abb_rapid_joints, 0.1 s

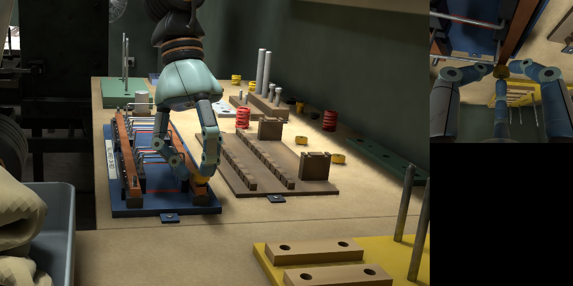R joints -1 -28 132 -31 59 33, 283 -107 61, 11 -44 -89, 94 -24 23, 25, tips 0 -21 146, 18 10 146, -17 10 146. Torso joints 21. Base. Camera 131 -752 304, 25 92 -30, 97 -24 7
MoveAbsJ [-0.8,-28.0,132.0,-30.9,59.4,33.1], vmax, fine, tool0;
g_MoveTo 24.8;
Set_thumb [0.0,-20.7,146.0];
Set_index [18.2,9.6,145.5];
Set_middle [-17.3,9.7,145.7];
Set_torso [20.7];
Set_base [0.0,0.0,0.0];

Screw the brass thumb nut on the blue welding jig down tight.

MoveAbsJ [0.1,-28.1,131.7,-29.7,59.3,31.5], vmax, fine, tool0;
g_MoveTo 27.5;
Set_thumb [0.0,-21.7,147.0];
Set_index [19.2,10.6,146.5];
Set_middle [-19.3,10.7,146.7];
Set_base [-0.2,0.2,0.0];
